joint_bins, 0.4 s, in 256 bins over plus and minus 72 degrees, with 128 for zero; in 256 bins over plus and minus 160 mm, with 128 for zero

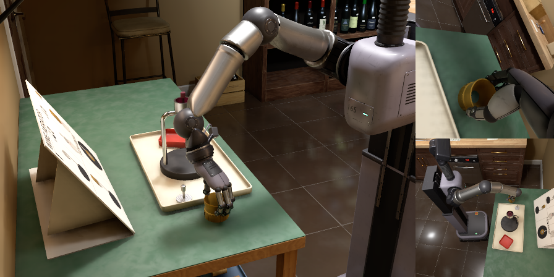R joints 121 1 11 75 23 -53 -114, 523 -40 35, 4 -14 -99, -25 96 -14, 51, tips 13 10 105, 18 73 105, 3 73 105, -11 66 102. Torso joints 770. Base. Camera 978 755 666, -43 -78 -45, -87 49 -3

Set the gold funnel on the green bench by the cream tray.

130 128 128 129 128 127 129 175 126 93 139 129 152 132 128 143 130 128 132 129 128 128 128 128
